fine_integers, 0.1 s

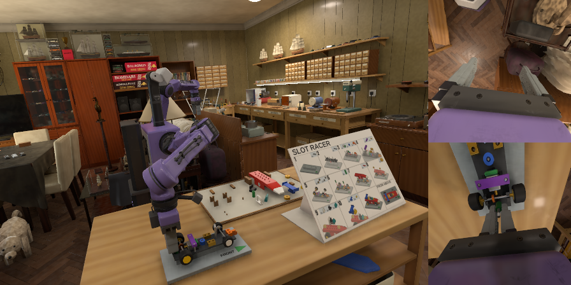R -86 -760 64, 0 0 -100, -3 -100 0, 12. L 417 404 288, 0 0 -100, 0 100 0, 94. Base. Camera -164 -1340 492, 36 90 -24, 91 -39 -9
-8571,-75997,6437,31383,-421,53,1215,41748,40385,28782,-3,-31415,-2,9400,0,0,0

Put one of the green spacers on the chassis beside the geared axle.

-8564,-76007,6517,31380,-420,49,1815,41745,40363,28799,-3,-31416,-4,9400,-21,2,3
